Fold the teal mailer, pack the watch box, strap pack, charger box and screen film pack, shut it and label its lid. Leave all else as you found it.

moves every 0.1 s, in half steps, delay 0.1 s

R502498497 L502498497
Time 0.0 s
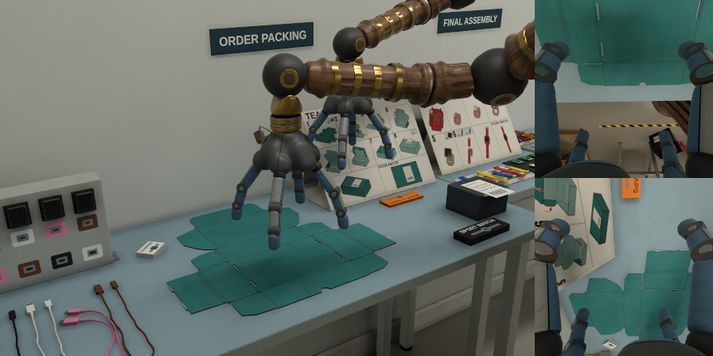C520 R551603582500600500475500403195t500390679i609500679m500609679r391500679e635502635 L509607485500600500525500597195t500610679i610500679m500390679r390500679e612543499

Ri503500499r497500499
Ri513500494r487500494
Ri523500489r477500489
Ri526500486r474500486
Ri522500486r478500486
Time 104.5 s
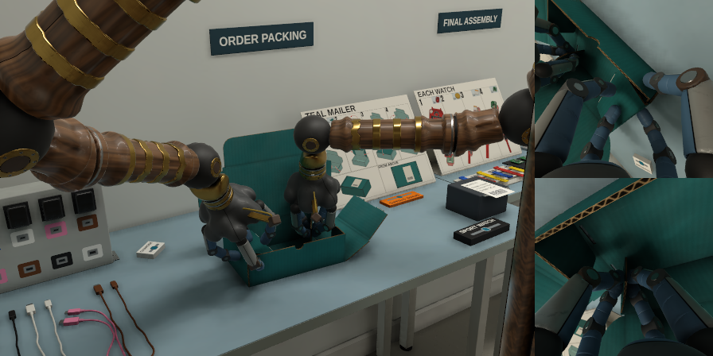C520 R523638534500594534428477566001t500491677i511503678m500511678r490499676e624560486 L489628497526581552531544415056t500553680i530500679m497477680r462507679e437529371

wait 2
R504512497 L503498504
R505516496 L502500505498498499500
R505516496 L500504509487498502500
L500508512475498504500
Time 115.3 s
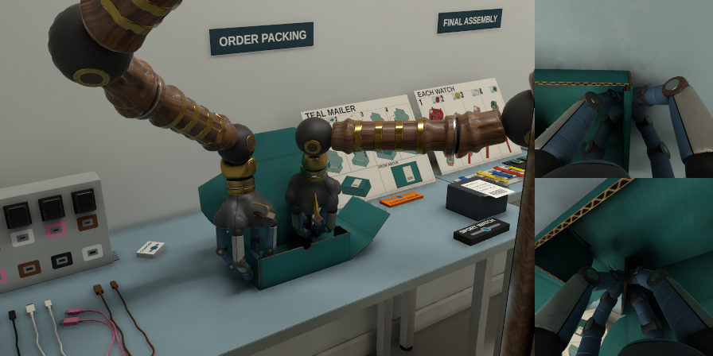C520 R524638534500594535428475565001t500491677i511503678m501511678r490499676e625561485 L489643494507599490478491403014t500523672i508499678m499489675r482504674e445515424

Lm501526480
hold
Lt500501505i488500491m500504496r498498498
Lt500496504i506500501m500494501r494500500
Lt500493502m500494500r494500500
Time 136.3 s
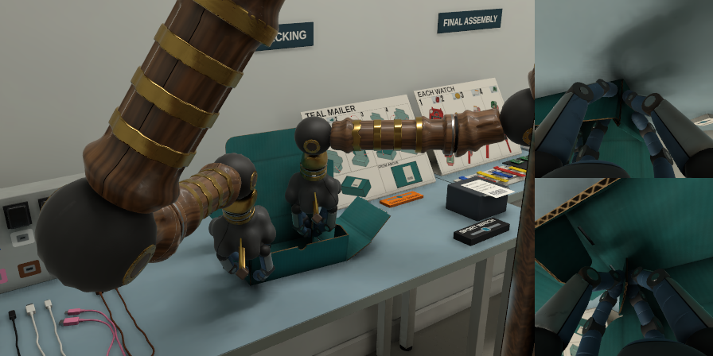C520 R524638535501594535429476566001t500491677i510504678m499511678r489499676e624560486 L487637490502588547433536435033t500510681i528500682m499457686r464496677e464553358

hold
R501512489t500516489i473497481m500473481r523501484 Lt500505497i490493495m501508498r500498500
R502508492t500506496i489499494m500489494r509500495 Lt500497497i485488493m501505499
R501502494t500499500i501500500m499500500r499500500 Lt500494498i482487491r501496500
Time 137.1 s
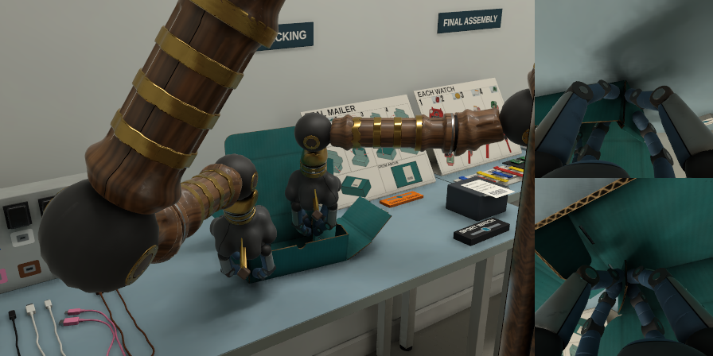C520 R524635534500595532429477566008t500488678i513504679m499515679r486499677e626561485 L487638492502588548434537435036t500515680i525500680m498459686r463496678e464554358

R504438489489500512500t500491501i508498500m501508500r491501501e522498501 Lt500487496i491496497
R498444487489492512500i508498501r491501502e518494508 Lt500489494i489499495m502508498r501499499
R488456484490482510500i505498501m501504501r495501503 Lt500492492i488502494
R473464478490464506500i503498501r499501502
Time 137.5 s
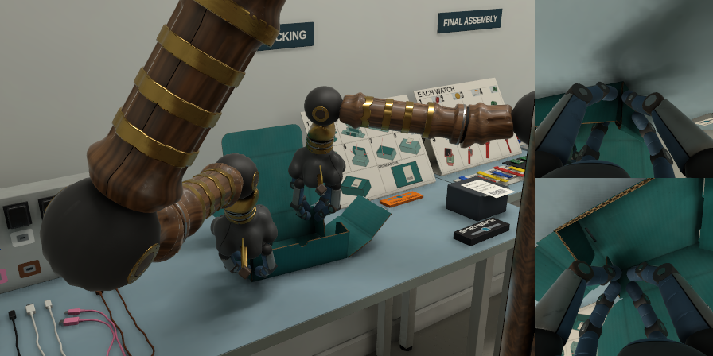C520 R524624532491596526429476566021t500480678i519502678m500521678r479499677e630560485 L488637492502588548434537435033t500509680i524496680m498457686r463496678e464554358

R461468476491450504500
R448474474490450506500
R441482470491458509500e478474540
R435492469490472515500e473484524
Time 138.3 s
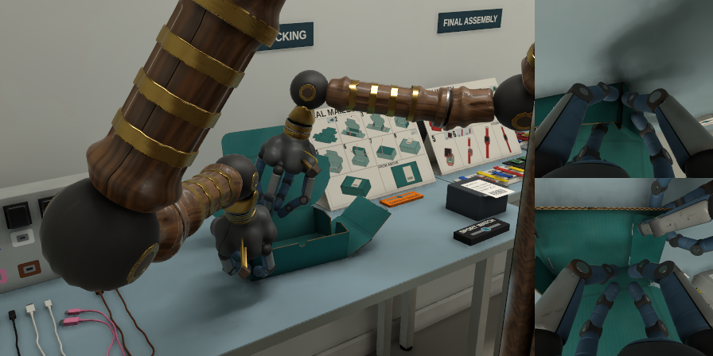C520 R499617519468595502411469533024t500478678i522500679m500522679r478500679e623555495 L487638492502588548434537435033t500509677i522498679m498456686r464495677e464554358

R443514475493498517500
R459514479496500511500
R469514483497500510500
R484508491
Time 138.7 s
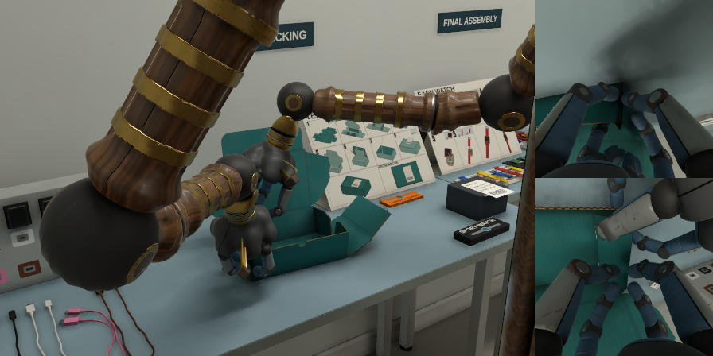C520 R485620514458591495414462534024t500478678i522500679m500522679r478500679e616555493 L487638492502588548434537435033t500509677i522498679m498456686r464495677e464554358

R497502496
hold
hold
hold
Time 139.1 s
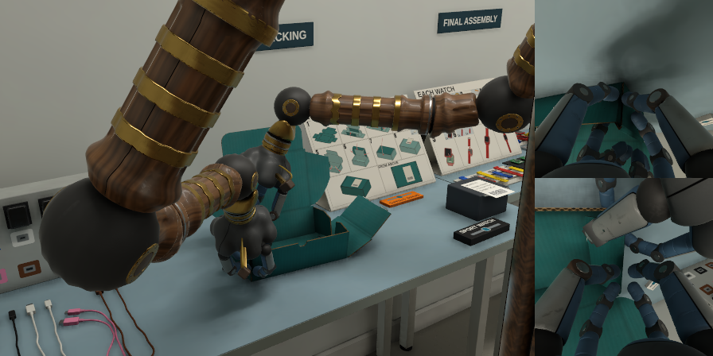C520 R482621512456590495415460534024t500478678i522500679m500522679r478500679e615555493 L487638492502588548434537435033t500509677i522498679m498456686r464495677e464554358

hold
R504500500
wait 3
R502500501t500504501i495500500m500495500r505500500
R503504502
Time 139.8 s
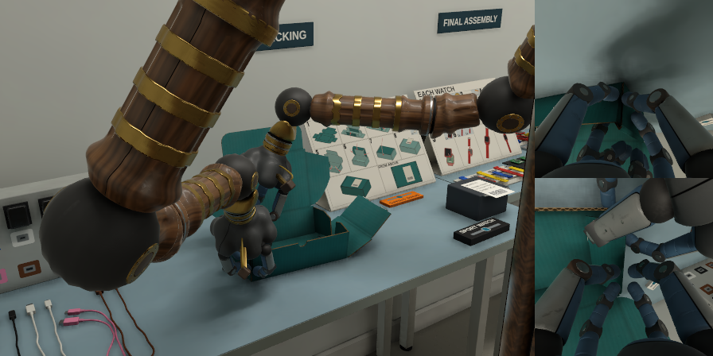C520 R483621513456590495415460534024t500478678i522500679m500522679r478500679e616555492 L487638492502588548434537435033t500509677i522498679m498456686r464495677e464554358

R504504505t500505500i494500500m500495500r506500500
R504504505t500506500i494500500m500494500r506500500
R503504504t500504498i494500497m500494497r506500497
R503506502t500513493i481500489m500481489r519500489
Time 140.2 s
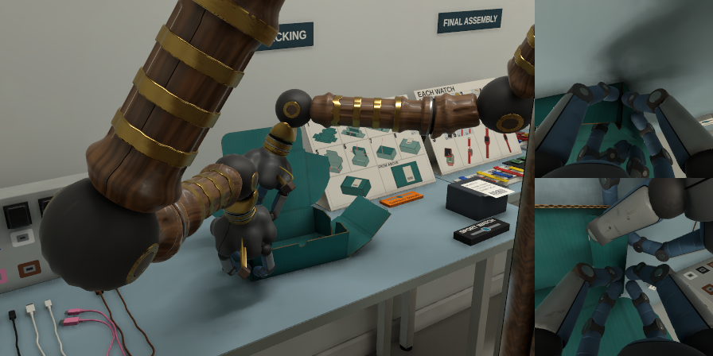C520 R483622514456590495415460534013t500484679i516500680m500516679r484500679e615555492 L487638492502588548434537435033t500509677i522498679m498456686r464495677e464554358

R503504504t500503498i495500497m500495497r505500497
R503504504t500503499i495500498m500495498r505500498
R503508502t500501500i498500500m500499500r502500500
R504514500
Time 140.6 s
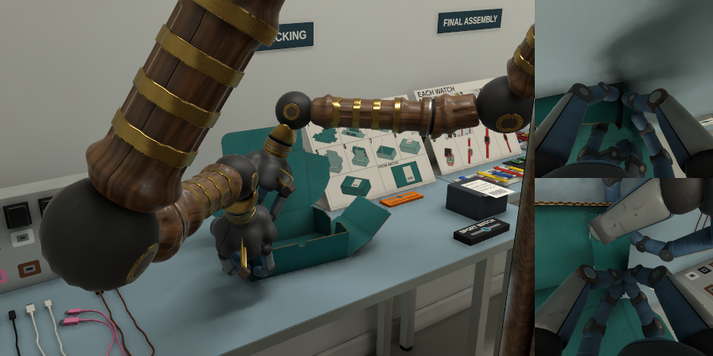C520 R483624514456590495415460534004t500488678i512500677m500512677r488500677e615555493 L487638492502588548434537435033t500509677i522498679m498456686r464495677e464554358

R503514499m500498499
R501512498t500500501i499500500m499500500r501500500
R503512499t500502500i498500499m500498499r503500499
R503518499t500502499i498500499m500497499r503500498
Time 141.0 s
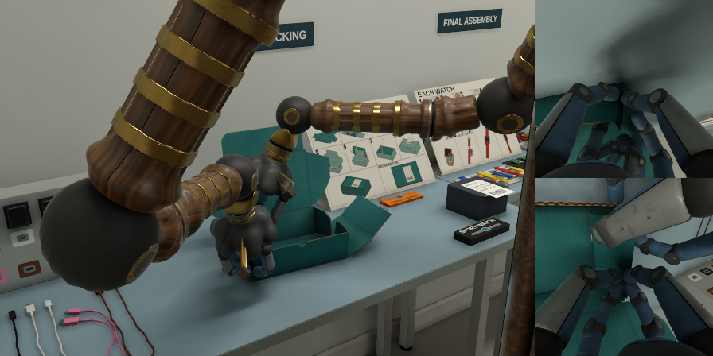C520 R483626514456590495415460534006t500487678i511500677m500512678r488500678e615555492 L487638492502588548434537435033t500509677i522498679m498457686r464495677e464554358

R502520501t500500501i502500502m501500501r499500500
R501524498t500499500i503500502m500500501
R501524498i503499503r499500501
Ri503499503m499500501
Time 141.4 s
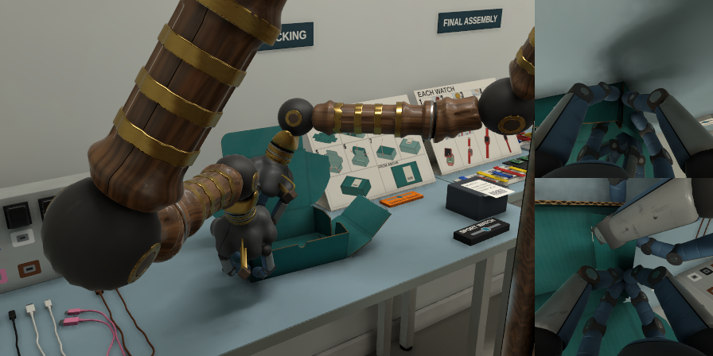C520 R483627515455589495415459534006t500487679i511501677m501513678r487500678e615556491 L487638492502588548434537435033t500510677i521499679m498457686r464495677e464554359

Ri504499503
Rt500501500i504498503
Rm498500501
Ri505498504
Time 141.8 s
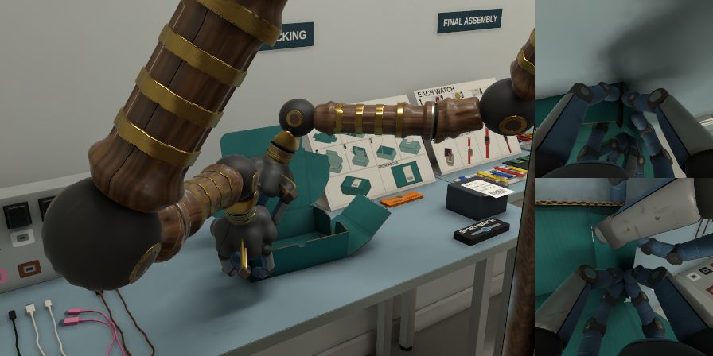C520 R483627515454589495416458534007t500486679i511501678m501513678r487500679e616556491 L487638492502588548434537435033t500510677i521499679m498457686r464495677e464554359

R499522497i505497504m497500501
R499510497i506497504
R498498499i507496504m497500501
R497484498e493490517
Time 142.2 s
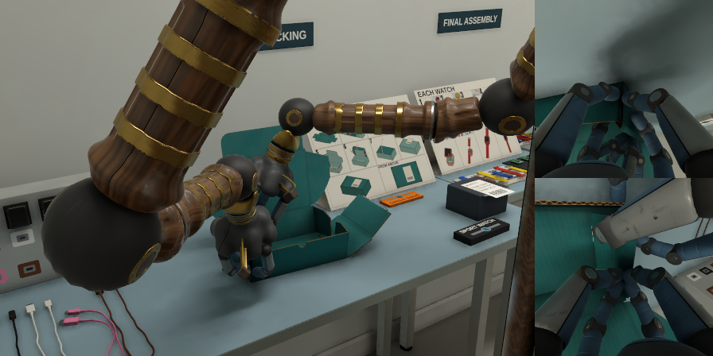C520 R483626515455589495415459534007t500487679i511500678m499513679r487500679e616556491 L487638492502588548434537435033t500510677i521499679m498457686r464495677e464554359

R504472497e499488518
R533462507501500494500m500500499e514492512
R563460514501500489500i498501499e529496509
R588470523501502487500i496502498e543500505
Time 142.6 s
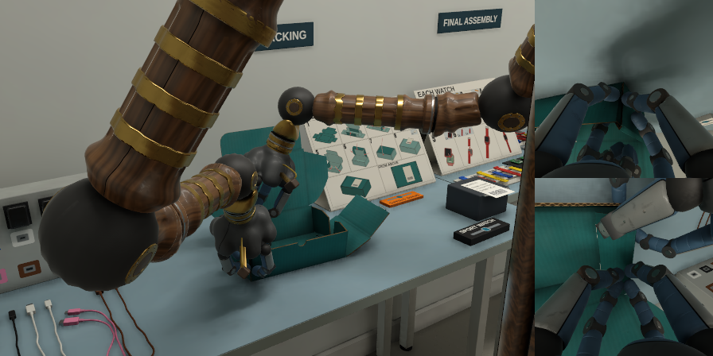C520 R487621516458591495414462534007t500487679i518497682m499514679r486500679e617555493 L487638492502588548434537435032t500509677i521498678m498457686r464495677e464554358

R602482531499502486500e552504501
R606492536497500489500i497501498m501499500e557506495
R605498538495500493500e560508490
R605500538497500494500i499501499e560506487
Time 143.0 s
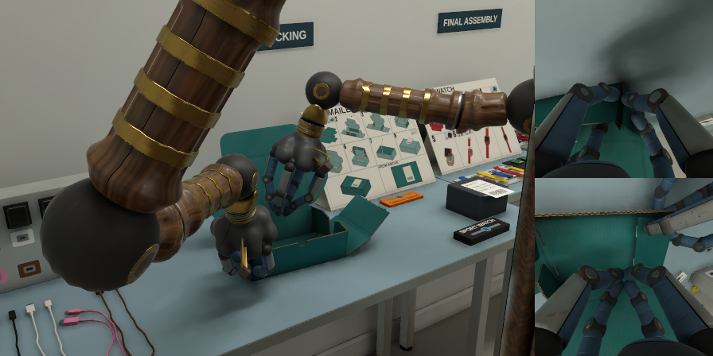C520 R508617523465594495412469535007t500487679i514499680m499514679r487500679e629557492 L487638492502588548434537435032t500509677i521498678m498457686r464495677e464554358

R603500537497500494500e557502488
R597500536497500494500e551498491
R588504535497500494500e543496496
R578516532496500495500
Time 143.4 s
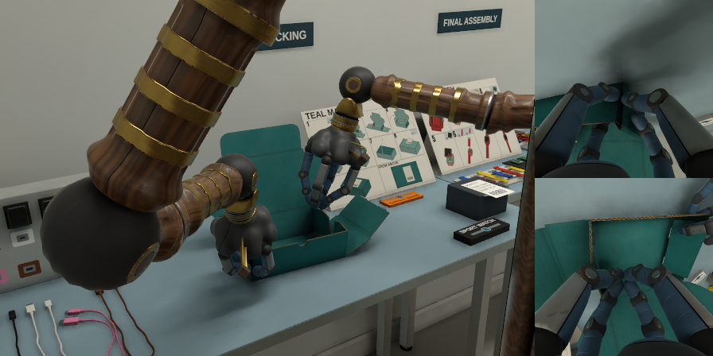C520 R529617531468595494411473536007t500487679i514500679m500513679r486500679e643558488 L487638492502588548434537435032t500509677i521498678m498457686r464495677e464554358

R570528530494500494500
R554538523493500496500
R537544516491502500500
R525546509483508514500
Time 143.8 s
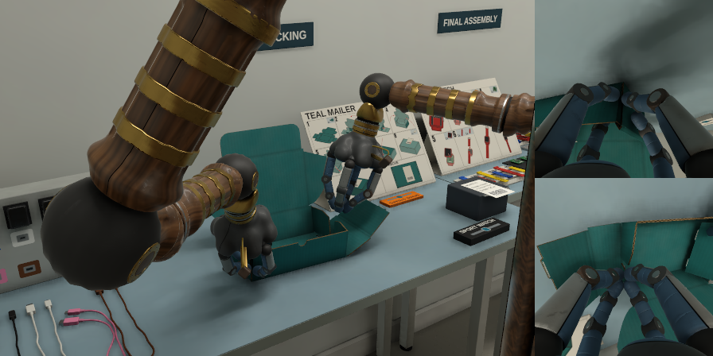C520 R543626537470595488411476538007t500487679i514500679m500513679r486500679e649558486 L487638492502588548434537435032t500509677i521498678m498457686r464495677e464554358

R516542504476516523500
R511528501472522526500
R506512501474524522500
R506506501473528519500e498510483
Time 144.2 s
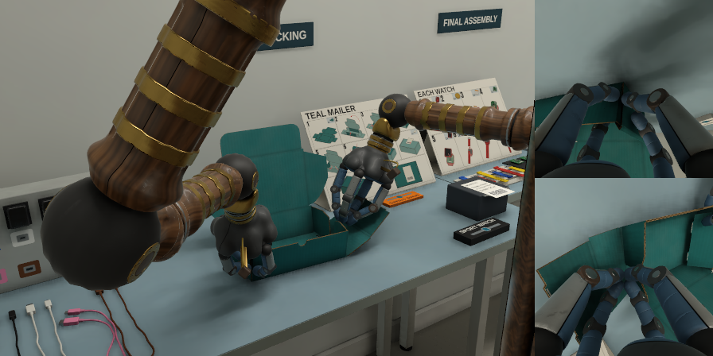C520 R545632538454586477420471553007t500487679i514500679m500513679r486500679e650561480 L488638492502588548434537435032t500509677i521498678m498457686r464495677e464554358

R504504500472530517500
R504502500473530512500
R504502497470528509500
R502502497469528506500
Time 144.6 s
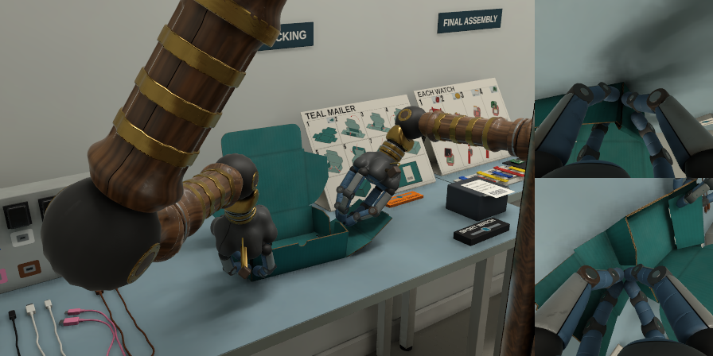C520 R545632538439575472437477574007t500487679i514500679m500513679r487500679e649564475 L488638492502588548434537435032t500509677i521498678m498457686r464495677e464554358

R501502498470528504500
R501502498467528502500i499500500
R501500498468526500500
R501498498481516501500
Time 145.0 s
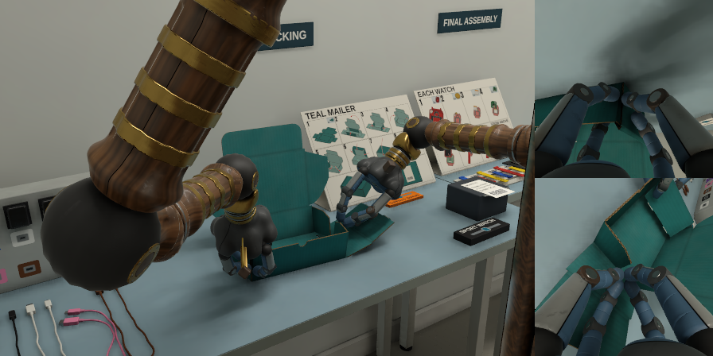C520 R544633538431565468457499590007t500487679i514500679m500513679r487500679e646565473 L488638492502588548434537435032t500509677i521498678m498457686r464495677e464554358

hold
R501498498500500500500
hold
Rt500492500i506500501m500506501r494500501
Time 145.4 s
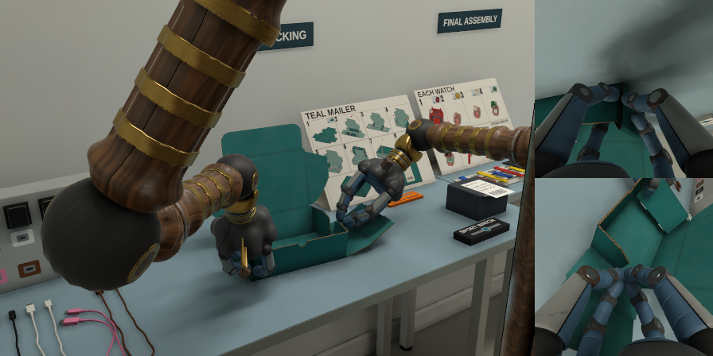C520 R544632538430564468459501591007t500487679i513500679m500513679r487500679e646565473 L488638492502588548434537435032t500509677i521498678m498457686r464495677e464554358

hold
Rt500493499i506500501m500506501r494500501
Rt500478507i506500500m500514505r494500500
Rt500478507i506500500m500514505r494500500
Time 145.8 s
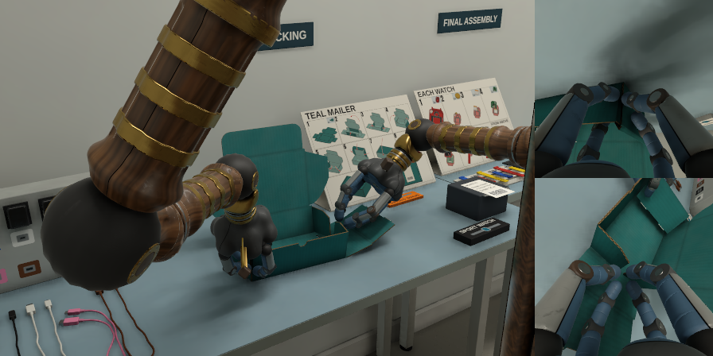C520 R544632538430564468459501591026t500476680i520500680m500521681r481500680e646565473 L488638492502588548434537435032t500509677i521498678m498457686r464495677e464554358

Rt500478506i506500500m500514505r494500500
Rt500477504i506500500m500515504r494500500
Rt500477503i506500500m500515504r494500500
Rt500477502i506500500m500515503r494500500
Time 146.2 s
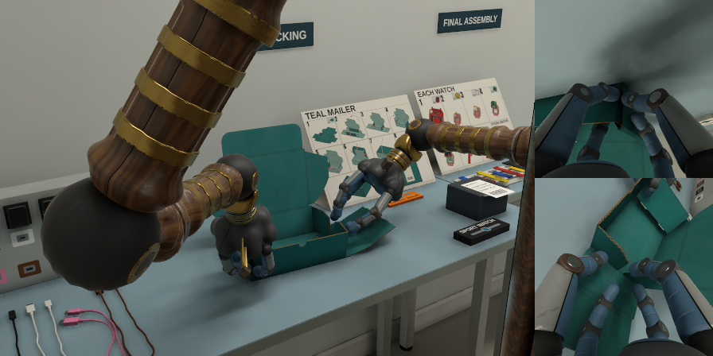C520 R544632538430564468459501591070t500448687i526500680m500537687r475500679e646565473 L488638492502588548434537435032t500509677i521498678m498457686r464495677e464554358

Rt500477500i506500500m500515503r494500500
Rt500477498i506500499m500515501r494500499
Rt500477497i506500499m500515501r494500499
Rt500477495i506500499m500513500r494500499
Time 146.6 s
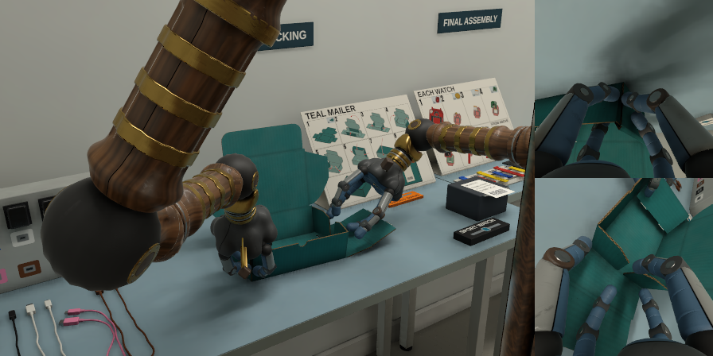C520 R544632538430564468459501591117t500419687i532500679m500555690r469500679e646565473 L488638492502588548434537435032t500509677i521498678m498457686r464495677e464554358

Rt500477494i506500499m500513500r494500499
Rt500479492i507500500m500512499r494500499
Rt500483493i508500500m500512499r494500499
R499498497t500489496i506500501m500511499r494500499
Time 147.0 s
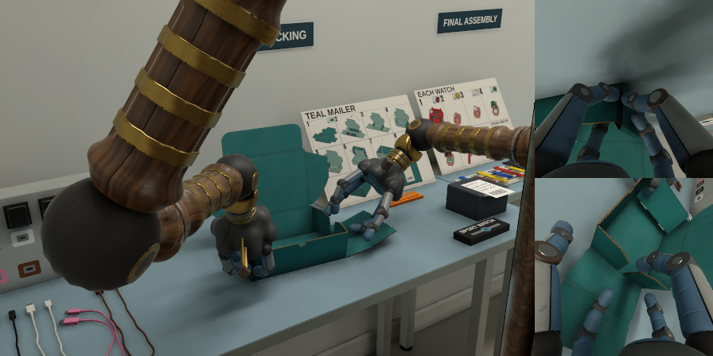C520 R544632538430564468459501591160t500391680i540500678m500571689r462500677e646565473 L488638492502588548434537435032t500509677i521498678m498457686r464495677e464554358

Rt500494498m500511498r492499500
Rm500510498r490499501
Ri501500500m500510498r487500503
Rm500511498r486500503
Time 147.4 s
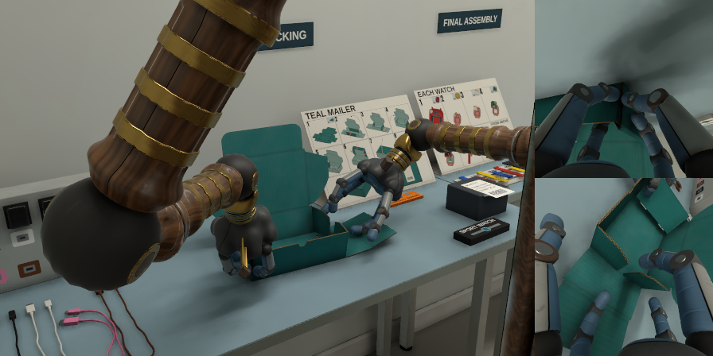C520 R544632538430564468459501591181t500382677i544500679m500583687r454499677e646565473 L488638492502588548434537435032t500509677i521498678m498457686r464495677e464554358

Rm500511497r488501502
Rm500509497r492501502
Rm500509497r500502501
Rm500510497r509502500
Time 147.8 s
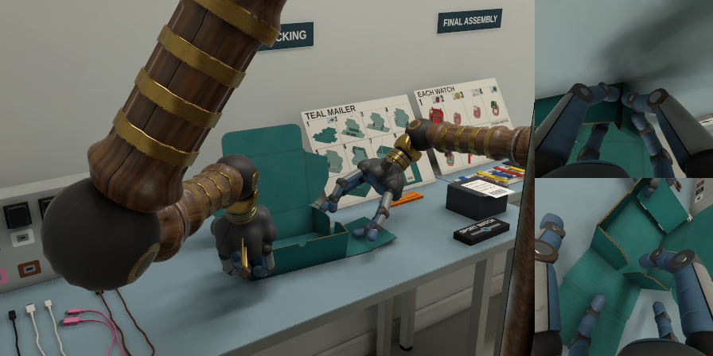C520 R544632538430564468459501591194t500382677i545500679m500596684r441500681e646565473 L488638492502588548434537435032t500509677i521498678m498457686r464495677e464554358

Rm500510496r511501499
Rm500509496
Rm500509496
hold
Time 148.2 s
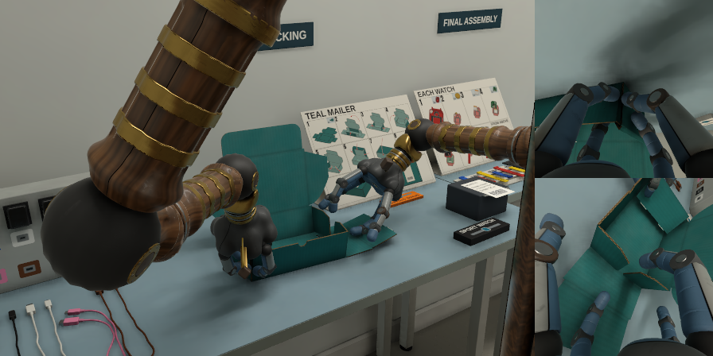C520 R544632538430564468459501591195t500382677i545500679m500606680r451501680e646565473 L488638492502588548434537435032t500509677i521498678m498457686r464495677e464554358

hold
hold
hold
R494498499
R484500500500498500500
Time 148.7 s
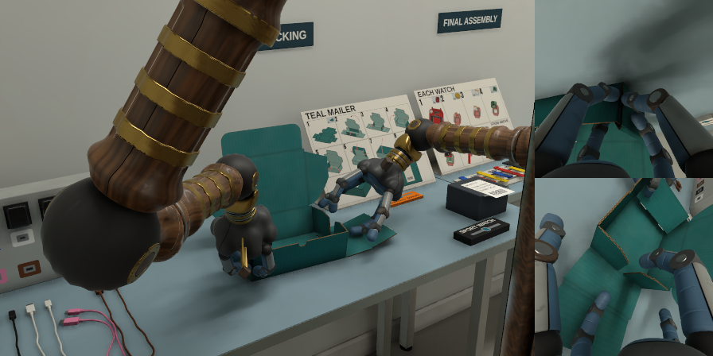C520 R544632538430564468459501591195t500382677i545500679m500611678r452501680e646565473 L488638492502588548434537435032t500509677i521498678m498457686r464495677e464554358

R475502495
R473502492
R468502487
R469502485
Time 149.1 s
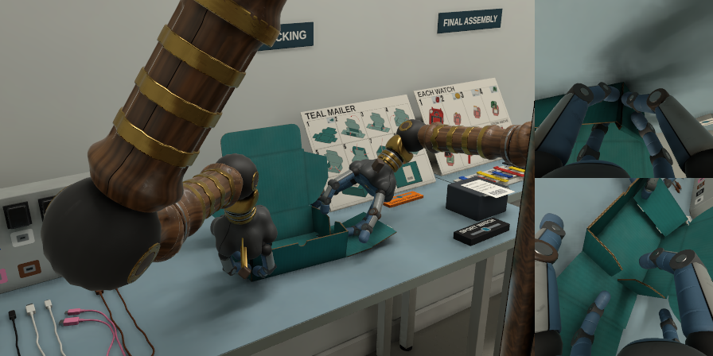C520 R538633537431564467458501591195t500382677i545500679m500611678r452501680e644564475 L487638492502588548434537435032t500509677i521498678m498457686r464495677e464554358

R474504485e493498508
R479502488e496496507
R489500491r501500500
Rr502500500
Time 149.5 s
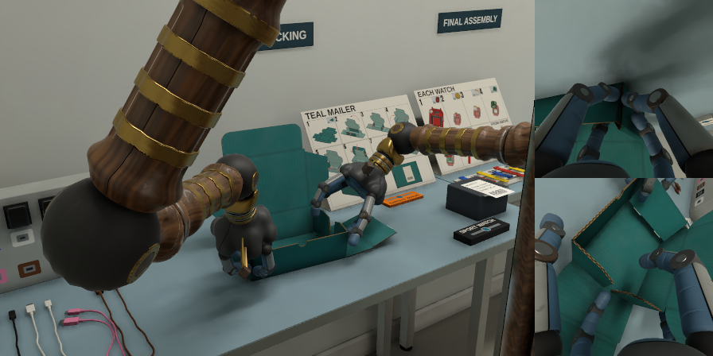C520 R533634535431564468459501591195t500382677i545500679m500611678r453501680e642564476 L487638492502588548434537435032t500509677i521498678m498457686r464495677e464554358

hold
Rm501501500
Rm502501500
Rt500504501m502502499
Rt500506501m500496501
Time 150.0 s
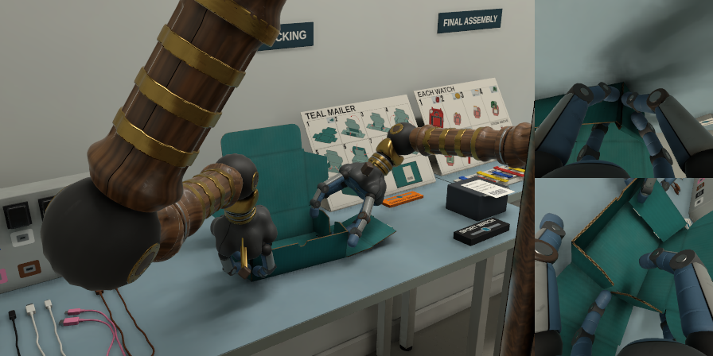C520 R533634535430564468459501591195t500382677i545500679m500613678r454501679e642565475 L487638492502588548434537435032t500509677i521498678m498457686r464495677e464554358

Rt500506501
Rt500508502
Rt500510502
Rt500511502m500498500
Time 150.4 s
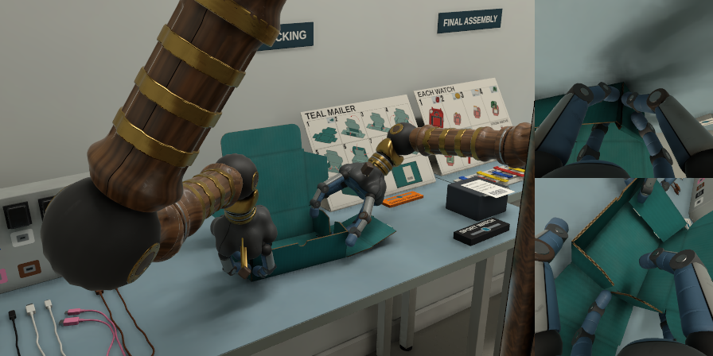C520 R533634535430564468459501591195t500391679i545500679m500610679r455501679e642565475 L487638492502588548434537435032t500509677i521498678m498457686r464495677e464554358

Rt500510501
Rt500510500m500498500
Rt500510500
Rt500512499m500499500
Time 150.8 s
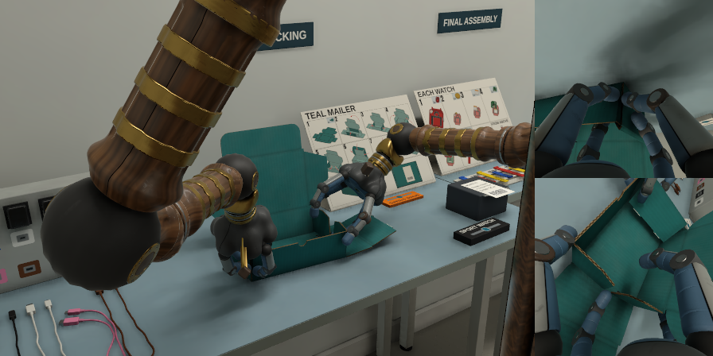C520 R533634534430564467459501591186t500402680i545500679m500608678r455502679e642565475 L487638492502588548434537435032t500509677i521498678m498457686r464495677e464554358

Rt500513499m500499500
Rt500513498
Rt500514498m500498500
Rt500514498 Lt500506502i507500500m500497500
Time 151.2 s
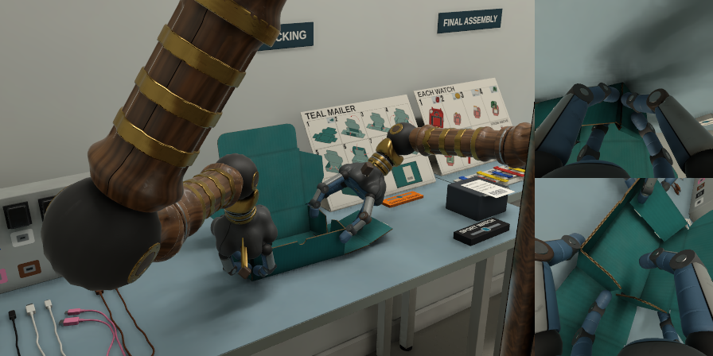C520 R533634534430564468458501591171t500417678i545500679m499607678r455502679e642565475 L488638492502588548434537435031t500508676i520498678m497457686r464495677e464554358

Lt500511500i508501500m501492499
Rt500497502 Lt500511500i508502500m502492499
Rt500499502 Lt500511499i508501499m503492498
Rt500499502 Lt500514500i508500499m503492498
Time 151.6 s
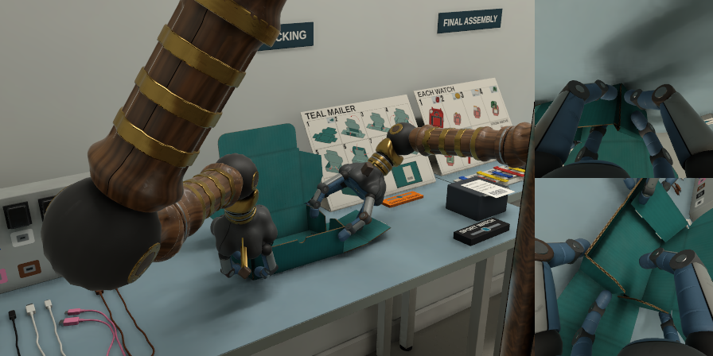C520 R533634534431564467458501591167t500423677i545500679m500609677r455502679e642564476 L487638492502588548434537434047t500517676i527498678m498450686r464495677e464554358

Rt500498502 Lt500516502i509499500m502491498
Rt500497502 Li512499501m500488499
Rt500495501 Lm498483500
Lm496483501
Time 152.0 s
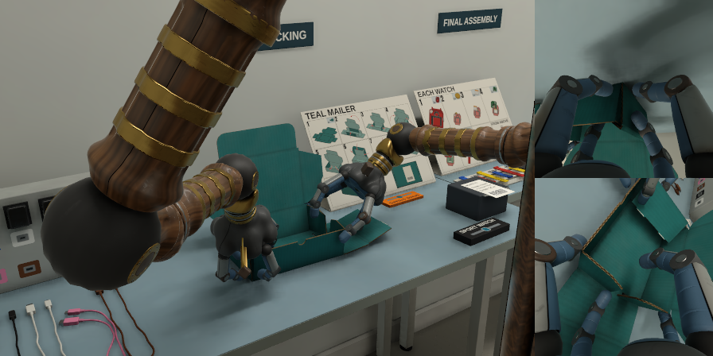C520 R533634534430564467458501591172t500416680i545500679m499608678r455501679e642564476 L487638492502588548434537434074t500533678i537498677m500440684r464495677e464554358

Lm497494502
Lm499505501
Lm501510501
Lm502517500
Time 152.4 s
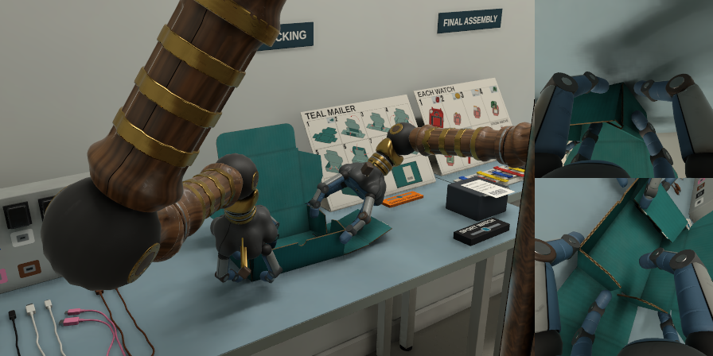C520 R533634535430564467458501591176t500412680i545500679m499608678r455501679e642564476 L487638492502588548434537434087t500535678i542498678m497429685r464496677e464554358

Lm503519499
Lm503520498
Lm502516497
L500500496m500509498
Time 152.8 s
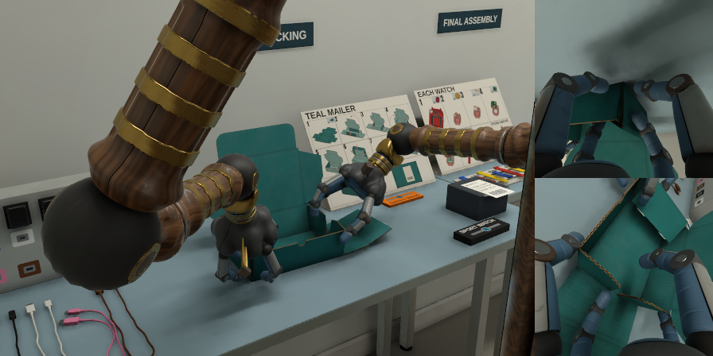C520 R533634534430564468458501591175t500412680i545500679m499607678r455501679e642565475 L488638492502588548434537434073t500535678i542498678m499443685r464496677e464554358

Lm498498499
hold
Lm498489501
Lm498485502
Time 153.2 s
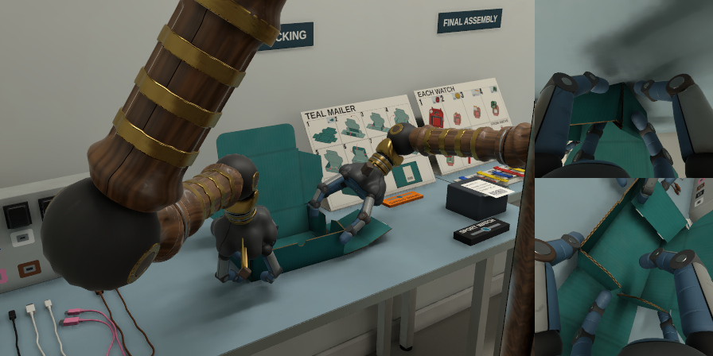C520 R533634534430564468459501591175t500412680i545500679m499607678r455501679e642565475 L488638492502588548434537434070t500535678i542498678m499445684r464495677e464554358

Lm498484501
L501498498m498486501
Lm499493500
Lm501505500
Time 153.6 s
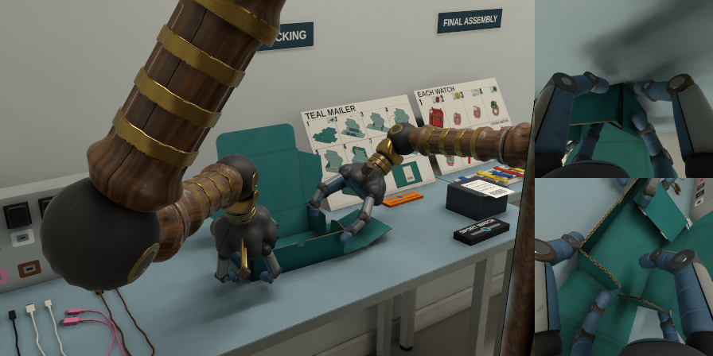C520 R533634535430564468458501591175t500412680i545500679m499607678r455501679e642565475 L487638491502588548434537434087t500535678i542498678m497428685r464495677e464554358

Lm502510500
Rt500509497 L501498498501500498500m502515499
R498498499500498500500t500512496 L501498498502498488500m503520498
R494498499500496500500t500513495 L500496500504496480500m503520498
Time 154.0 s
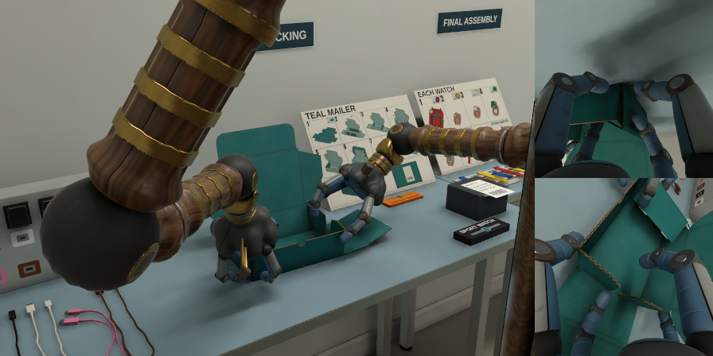C520 R533634534430564468458501591174t500413680i545500679m499607678r455501679e642565475 L487637492502588548434538435083t500535678i542498678m498432685r464496677e464554358

R494498499500496500500t500512496 L499494502506494476500m502518498
R495498497500496500500t500507500 L500494500505494475500m500510499
R497498498500496500500t500501504m500494502r501500500 L500494500505494475500m497499501
R497498498500496500500 L500494500505496478500m495486502
